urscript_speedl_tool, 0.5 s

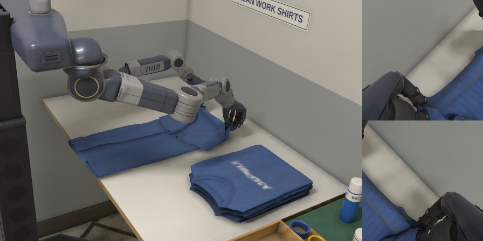R 253 833 1539, 1 100 2, 71 -2 70, 0, tips 15 38 124, 21 52 126, 5 51 127, -12 47 122, -28 49 109. L 136 833 1716, 3 100 1, -94 3 -35, 0, tips 16 -38 124, 20 -52 126, 7 -52 126, -13 -47 122, -28 -49 109. Base. Camera 1692, 3 47 88, 100 -7 0

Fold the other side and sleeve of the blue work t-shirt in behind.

speedl(in_tool([-0.008, 0.027, 0.064, 0.05, 0.00, 0.00]), a=5) # right
rq_move(255) # right
set_thumb([0.000, 0.000, 0.000]) # right
set_index([0.000, 0.000, 0.000]) # right
set_middle([0.000, 0.000, 0.000]) # right
set_ring([0.000, 0.000, 0.000]) # right
set_little([0.000, 0.000, 0.000]) # right
speedl(in_tool([-0.003, -0.027, 0.064, -0.04, 0.01, 0.00]), a=5) # left
rq_move(255) # left
set_thumb([0.000, 0.000, 0.000]) # left
set_index([0.000, 0.000, 0.000]) # left
set_middle([0.000, 0.000, 0.000]) # left
set_ring([0.000, 0.000, 0.000]) # left
set_little([0.000, 0.000, 0.000]) # left
set_base([0.000, 0.000, 0.000])
